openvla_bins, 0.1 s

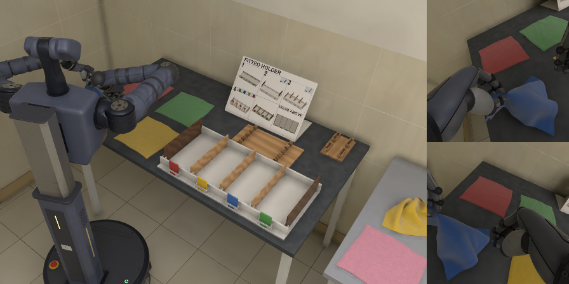R -496 -223 2050, -26 58 77, 63 -50 59, 0, tips 16 46 122, 25 53 126, 4 49 125, -10 42 60, -22 40 55. L -614 -288 2119, 22 85 48, -63 50 -59, 0, tips 18 -44 122, 23 -59 125, 6 -56 124, -10 -43 56, -22 -42 51. Base. Camera 1336, 2 -75 -66

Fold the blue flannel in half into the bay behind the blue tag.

128 129 129 128 128 128 0 128 128 128 128 128 128 128 128 128 128 128 128 128 128 128 127 129 130 128 128 128 0 128 128 128 128 128 128 128 128 128 128 128 128 128 128 128 128 128 128
